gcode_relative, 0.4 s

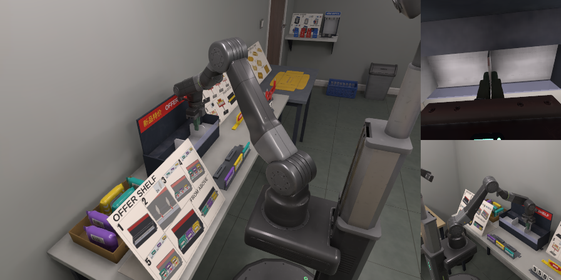R 571 -315 129, 0 0 -100, -1 -100 0, 2. Base. Camera 4 684 784, 37 -75 -54, -91 -42 -4

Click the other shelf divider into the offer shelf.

G91 G1 X0.3 Y0.1 Z-9.3 A0.0 B0.0 C0.0 S0.2
